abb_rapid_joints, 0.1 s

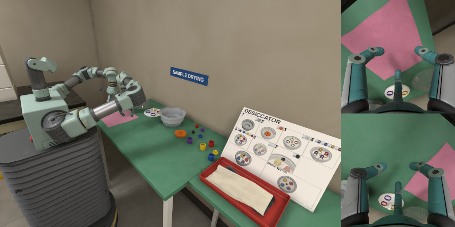R joints 108 18 -91 99 -117 125 126, 455 -66 109, -1 -14 -99, -1 99 -14, 57, tips 0 -36 147, 32 18 147, -32 19 147. L joints 108 34 -91 107 -120 128 118, 452 173 107, 0 13 -99, -1 99 13, 74, tips 0 49 146, 37 -21 147, -37 -21 147. Torso joints 246. Base. Camera -6 -1020 616, 59 68 -44, 76 -65 3
T_ROB_R: MoveAbsJ [108.5,18.2,-90.5,98.6,-116.9,125.0,126.5], vmax, fine, tool0;
T_ROB_R: g_MoveTo 57.2;
T_ROB_R: Set_thumb [0.0,-36.4,146.9];
T_ROB_R: Set_index [31.8,18.3,146.6];
T_ROB_R: Set_middle [-31.7,18.6,146.5];
T_ROB_L: MoveAbsJ [108.4,34.4,-90.6,107.4,-120.4,127.8,118.2], vmax, fine, tool0;
T_ROB_L: g_MoveTo 73.6;
T_ROB_L: Set_thumb [0.0,48.8,146.5];
T_ROB_L: Set_index [37.1,-21.5,146.7];
T_ROB_L: Set_middle [-37.0,-21.4,146.6];
Set_torso [245.6];
Set_base [0.0,0.0,0.0];

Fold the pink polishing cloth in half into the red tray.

T_ROB_R: MoveAbsJ [106.4,14.9,-90.3,97.4,-118.1,123.5,128.9], vmax, fine, tool0;
T_ROB_R: g_MoveTo 48.7;
T_ROB_R: Set_thumb [0.0,-35.4,146.9];
T_ROB_R: Set_index [30.8,18.3,146.6];
T_ROB_R: Set_middle [-30.7,17.6,146.5];
T_ROB_L: MoveAbsJ [107.4,38.3,-91.6,109.8,-121.7,126.5,117.6], vmax, fine, tool0;
T_ROB_L: g_MoveTo 60.0;
T_ROB_L: Set_thumb [0.0,36.8,146.5];
T_ROB_L: Set_index [33.1,-18.5,146.7];
T_ROB_L: Set_middle [-33.0,-18.4,146.6];
Set_base [0.1,-0.1,0.0];
